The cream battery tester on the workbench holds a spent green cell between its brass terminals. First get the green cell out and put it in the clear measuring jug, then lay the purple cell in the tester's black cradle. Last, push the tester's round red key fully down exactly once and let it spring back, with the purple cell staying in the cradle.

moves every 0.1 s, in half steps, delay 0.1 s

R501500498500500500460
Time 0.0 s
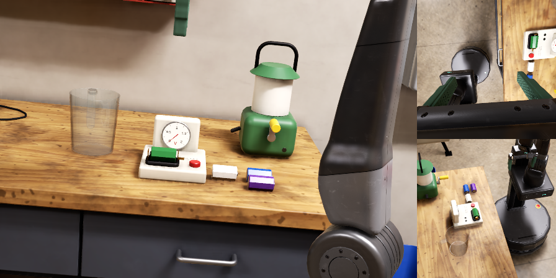C516 R490533521500600500498500600110e559494462

R501512510501500504460
R502532529500500508460
R506552546500500513500
R508566560499500517460
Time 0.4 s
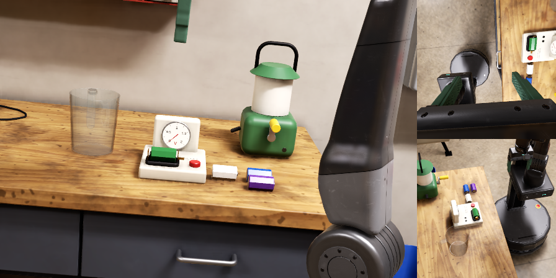C516 R491538525496600500498500600080e559494462

R508572567500500519477
R508574569500500519500
R508574567501500518500
R508574567501500518500
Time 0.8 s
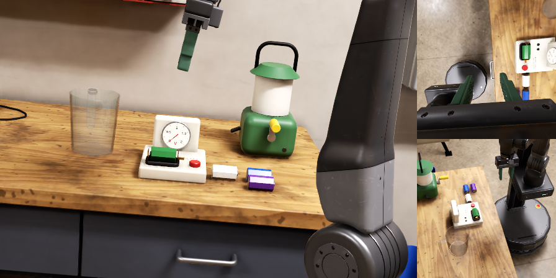C516 R492554540482598499498501600047e558494465

R506574567500498521500
R506572567500500521500
R508572567501500518500
R508574567501500518500
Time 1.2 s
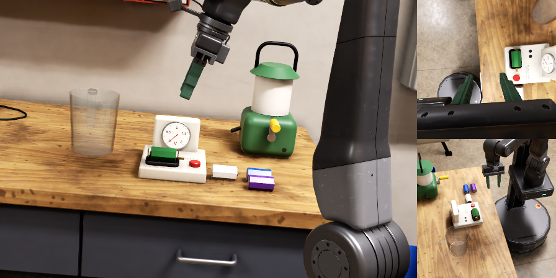C516 R494571555467595499498501600047e554495473

R508574567500500519500
R508572567500500519500
R507568565501500518500
R507562558501500516500
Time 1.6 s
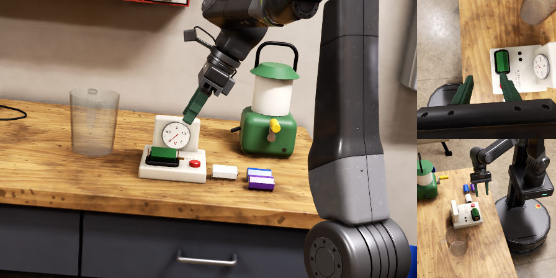C516 R496587570454589498497501600047e550499487

R506550546500500515500
R504538534501500510500
R502522520502500506500
hold
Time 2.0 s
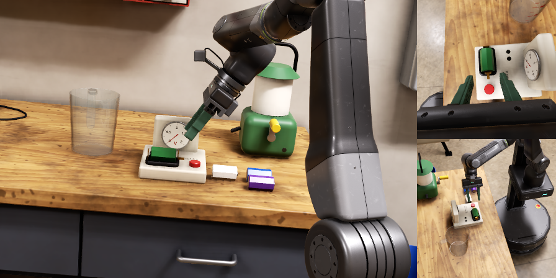C516 R497597580446584498497500600047e548503499

hold
hold
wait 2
R501498496
hold
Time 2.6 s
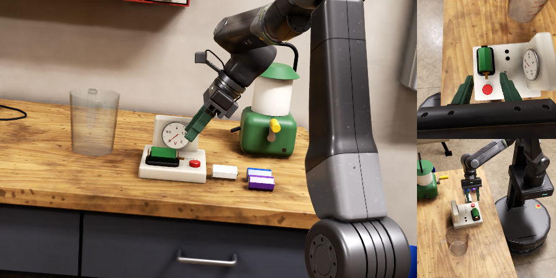C516 R497598580446584499497500600047e548504500

hold
hold
R493506498499500511500
R487514498500500519500
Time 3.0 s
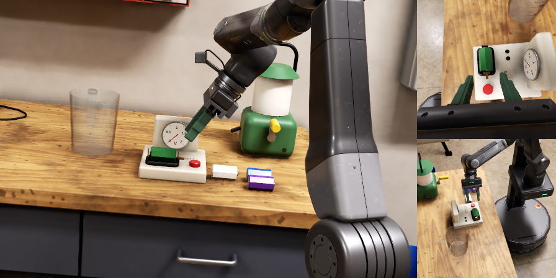C516 R497598580445584499497500600047e548504500

R484520496499502523500
R480522496499502525500
R474530497499500523500
R470540497499500517500
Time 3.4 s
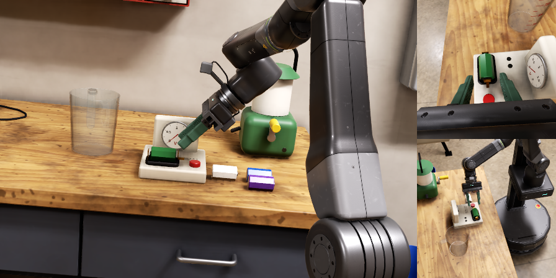C516 R493603580431573499498500600047e549505504

R470538497499500511500
R476530497500500506500
R487516498501500504500
hold
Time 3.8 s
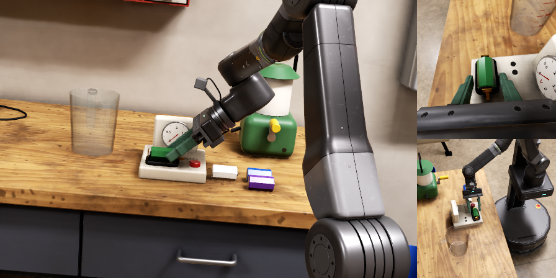C516 R487610580426567498497500600047e546509510

hold
R501498498500500500460
R501498498500500500460
R499498498500500500460
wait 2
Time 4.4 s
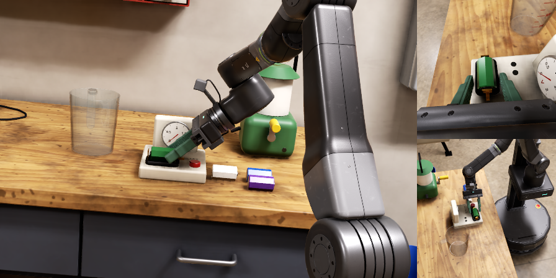C516 R487610579426567498498500600047e546509511

R501500498500500500490
R501500498500500500490
R501500498500500500490
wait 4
R499472498
R498446501
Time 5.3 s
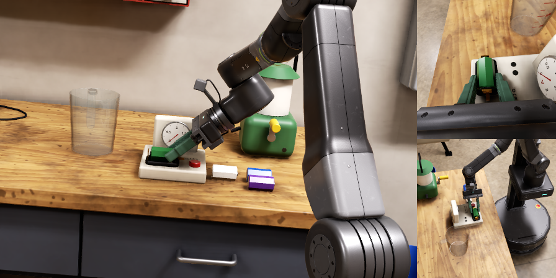C516 R487610579426567498498500600033e546509511

R484426509499508496500
R465422521498518492500
R447424533495526489500
R439428540493532485500
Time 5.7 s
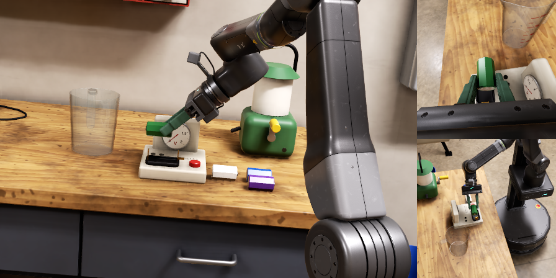C516 R482595583429570503506502600033e546505504

R434432543493534485500
R433434541493536485500
R436442543493536485500
R437446540493534485500
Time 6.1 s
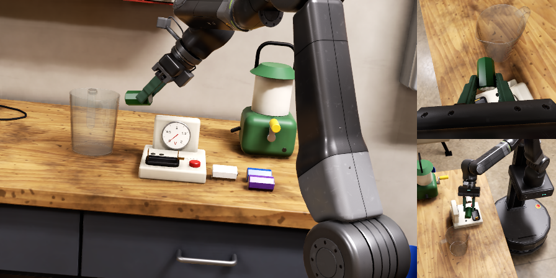C516 R467580593440579516532505595033e539506501

R437452540493534485500
R437460540495536485500
R437470540495536485500
R437480540494534487500
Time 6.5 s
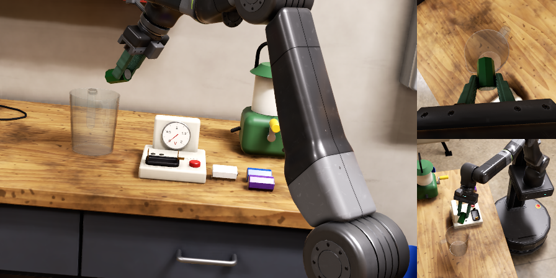C516 R454571602456586525556504583033e527512506

R441496539494532487500
R448508535494530487500
R460516525497522490500
R474518516498516494500
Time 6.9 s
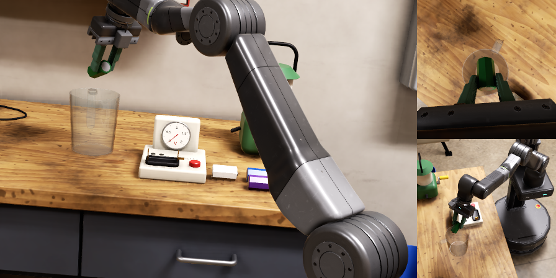C516 R441572611472592529574501568033e510528516

R489508505
R498502501500502500500
hold
hold
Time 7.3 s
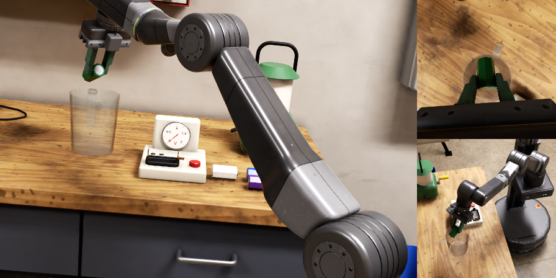C516 R438574613475592530577500564033e505536519

hold
R503496497
R503512497498500499500
R503542495494500495500
R500572494491500492500
R502588493489500491500
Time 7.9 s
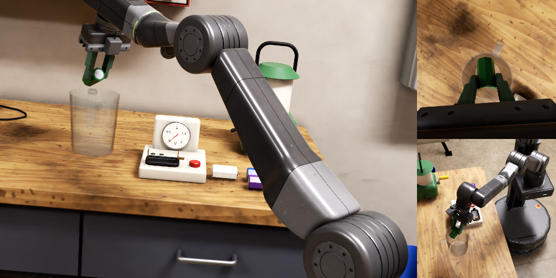C516 R438579612477593528577500564033e504537520

R504590493488500489500
R504580493489500491500
R502564493489500493500
R503548495492500494500
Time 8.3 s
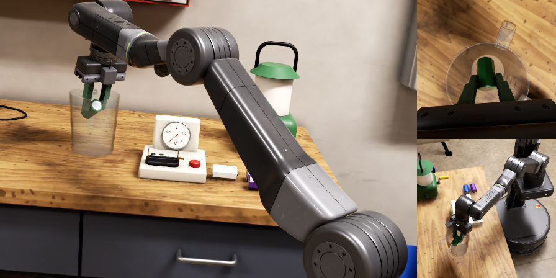C516 R438598611484597520577500564033e501544523

R503530497497500497512
hold
R503498497500500500500
R502496499
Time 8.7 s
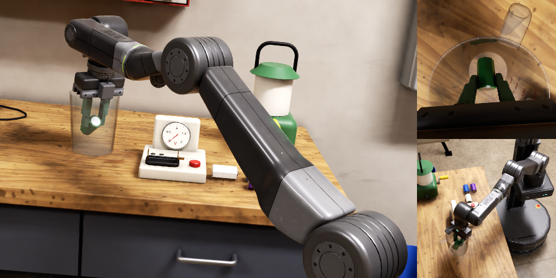C516 R438606611487598516577500564041e499547525

hold
hold
hold
hold
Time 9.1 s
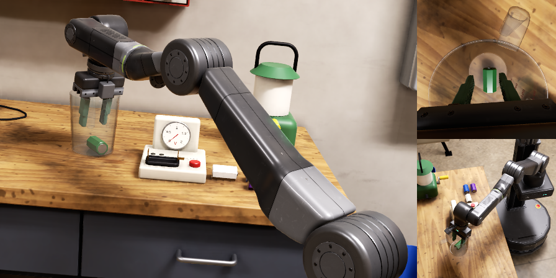C516 R438605611487598516577500564045e499548525

hold
R503496497
R505496496
hold
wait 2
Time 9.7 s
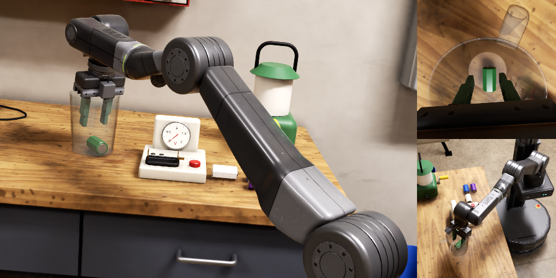C516 R439605611487598516577500564045e499547525

R502468499505500503500
R502434499509500508500
R502404499512500511500
R504396499514500510492
R519396492511496509500
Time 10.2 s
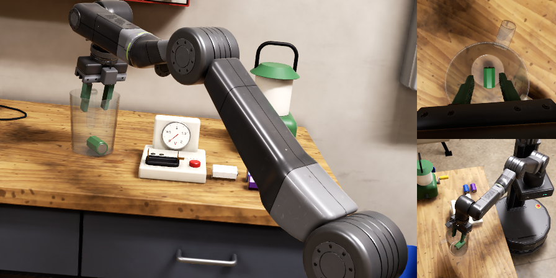C516 R439593611482596521577500564045e502542522

R539406484506490505500
R570428475501484498500
R590454466498478492500
R601478461497474490500
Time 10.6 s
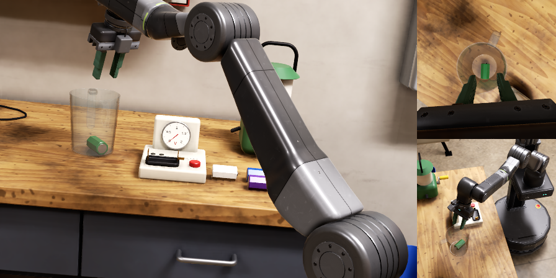C516 R447574608478594525573499569037e510529516

R605496460495474489500
R606508457495474489500
R605518460495474489500
R603526460495476489500
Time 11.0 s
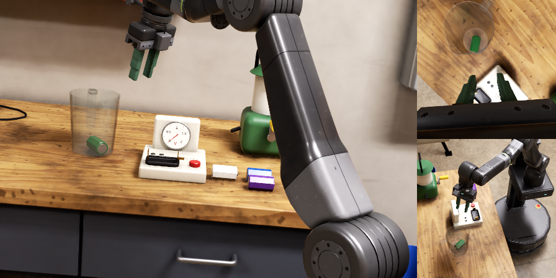C516 R469572600481596518557496582037e525514508

R601532461495476489500
R599536461495476489500
R599538461497476490500
R597542462497476490500
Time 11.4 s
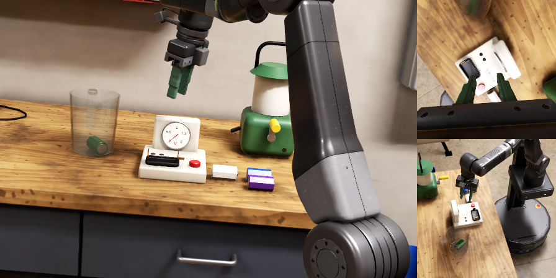C516 R491579591485598511541496591037e537507501

R595544463495476489500
R594548465495478489500
R594550465497478490500
R593552463497476490500
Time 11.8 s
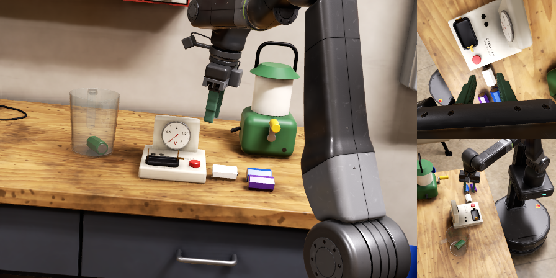C516 R511590583490599506524497597037e545502496

R592552466495478489500
R586550467495480489500
R577546470498482492500
R559536476498484494500
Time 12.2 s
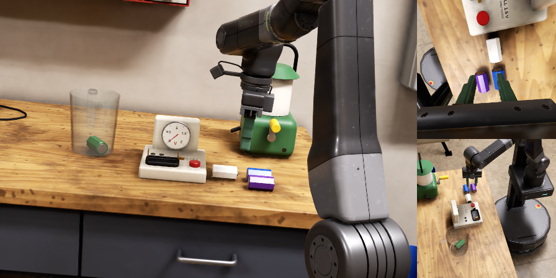C516 R531601576497600501507499600037e550501494

R541526483498488494500
R520514492
hold
R501498498
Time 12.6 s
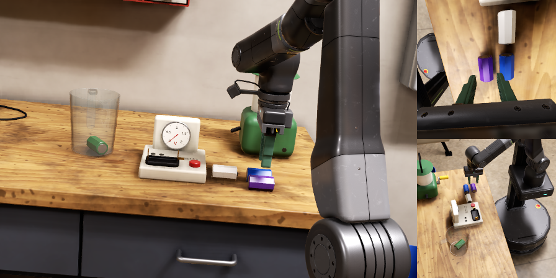C516 R541607572500600500498500600037e552500494

hold
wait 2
R498500499
hold
R498500499
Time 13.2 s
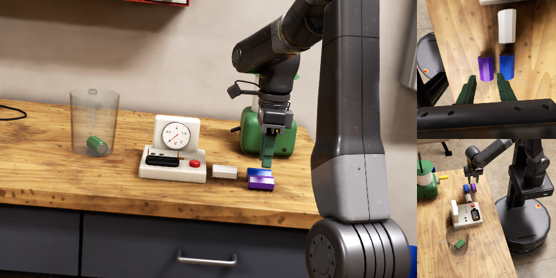C516 R541607572500600500498500600037e552500494

hold
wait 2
R499518498
R499538496
R498544499
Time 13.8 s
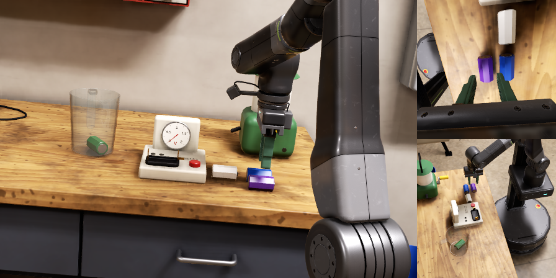C516 R541609572500600500498500600037e552501495

R499540498
R499536498
R499528498
R499516498
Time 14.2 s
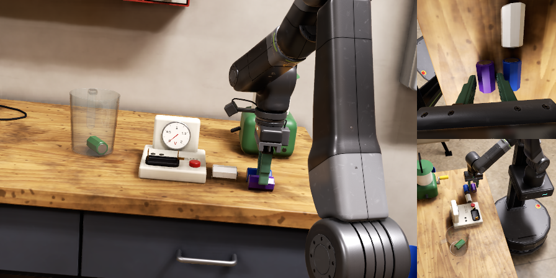C516 R540618572500600500498500600037e550503499

hold
hold
R499498498500500500463
hold
hold
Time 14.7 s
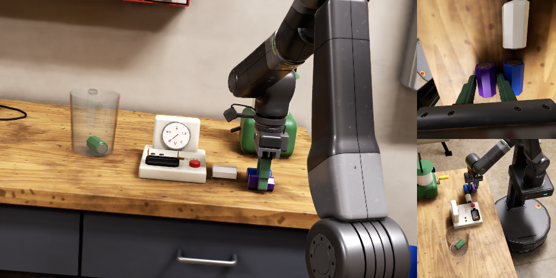C516 R540620572500600500498500600037e550503500

hold
hold
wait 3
R501474498
R499448498
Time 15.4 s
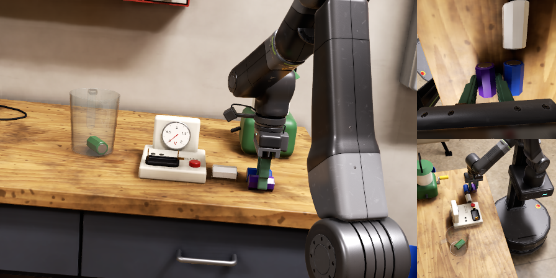C516 R540620572500600500498500600031e550503500

R489430499
R475426501
R451432504
R426444506
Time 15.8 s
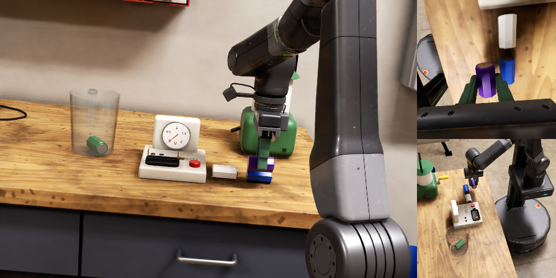C516 R538607573500600500498500600031e551501494

R411462508
R407476510
R402488509
R402496509
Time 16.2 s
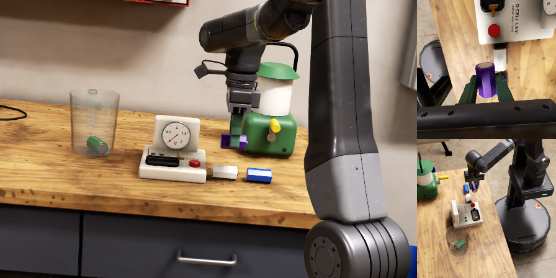C516 R520598575501600500498500600031e546502494

R402502509
R404506508
R412510508501498502500
R423512507
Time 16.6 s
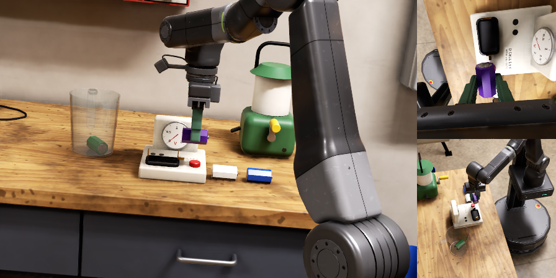C516 R499599578501600500498500600031e535506499

R441510505
R459506504
R482502501
R496500499
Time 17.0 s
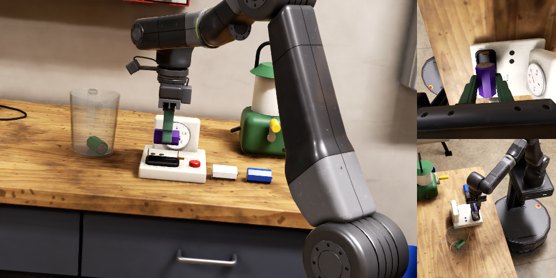C516 R485601579500600500497500600031e528511503

R501496498
hold
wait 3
R504496499
hold
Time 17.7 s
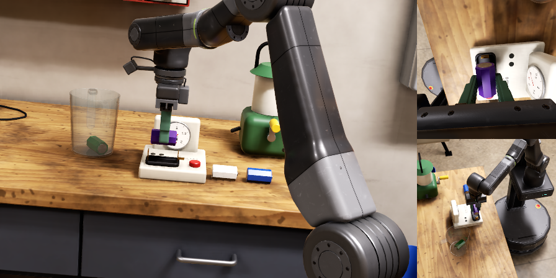C516 R484601579500600500497500600031e527511503

hold
R501498498
hold
R501506498
R501522498
R499532498
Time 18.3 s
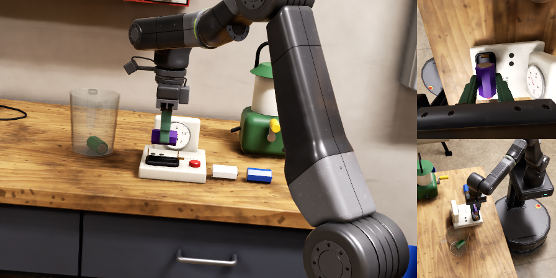C516 R484602579500600500497500600031e527511503

R499532498
R501530498
R503526497
R501520498500500500512
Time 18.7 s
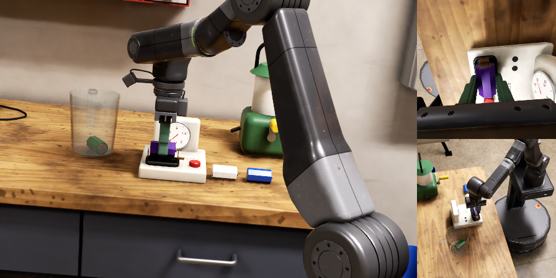C516 R484609579500600500497500600031e526513505

hold
hold
hold
hold
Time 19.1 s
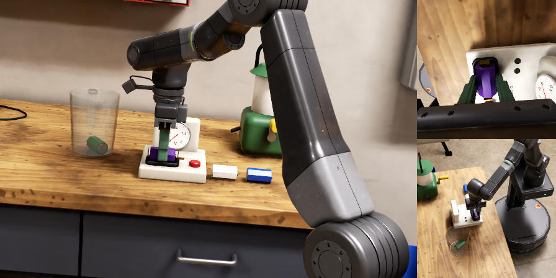C516 R484612579500600500497500600042e525513506

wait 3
R501476498
R508454498500500500460
R533454498502500499460
R561470500500500500460
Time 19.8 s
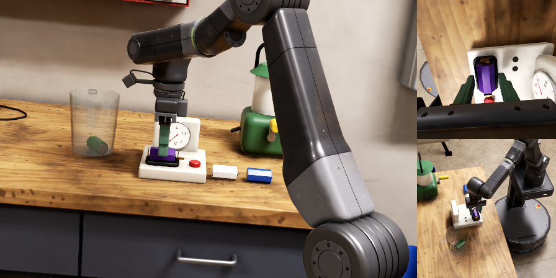C516 R484607579500600500497500600043e526512505

R578490501
R578510501
R554530500502500499476
R527544500
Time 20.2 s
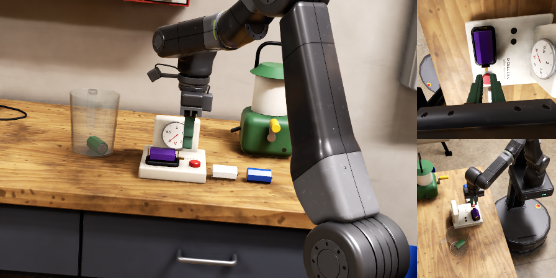C516 R499605580500600500497500600002e534508502

R508540500
R504530499
R501520498
R501516498
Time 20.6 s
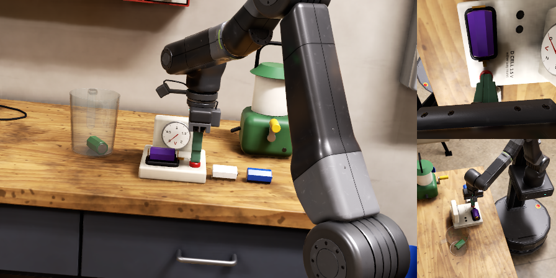C516 R503613580500600500497500600000e534509505

R501514498
hold
hold
hold
hold
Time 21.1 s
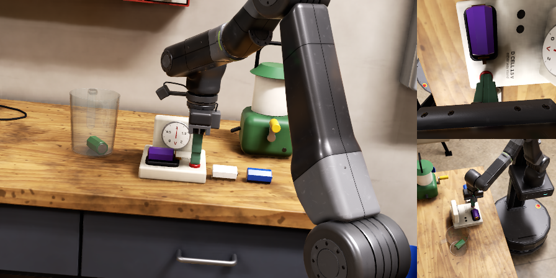C516 R503613580500600501497499600000e534509505

hold
hold
R501488498
R501458498498500499540
R501426498500500500540
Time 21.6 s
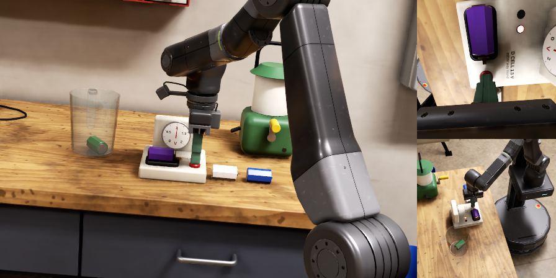C516 R503613580500600500497500600000e534509505

R501410496500500500540
R501404496500500500540
R499406498500500500540
R500422500500500500540
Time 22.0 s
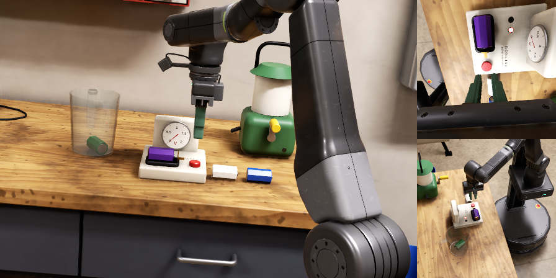C516 R503595580500600500497500600028e538506499

R501444498500500500540
R501470498500500500540
R501490498500500500524
hold
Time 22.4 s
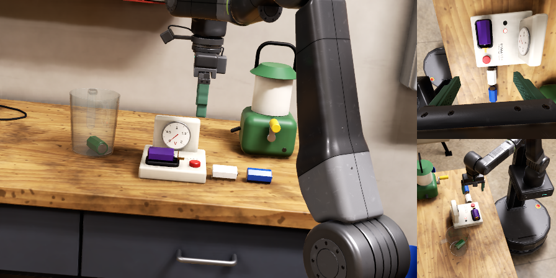C516 R503582580500600500497500600106e539504497

hold
hold
hold
hold
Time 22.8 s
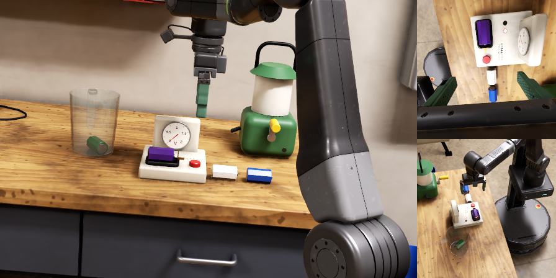C516 R503582580500600500497500600110e539504497

hold
hold
hold
hold
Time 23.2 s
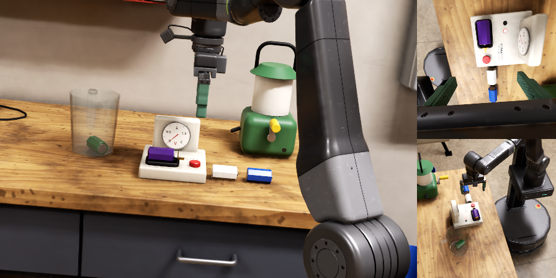C516 R503583580500600500497500600110e539504497

done
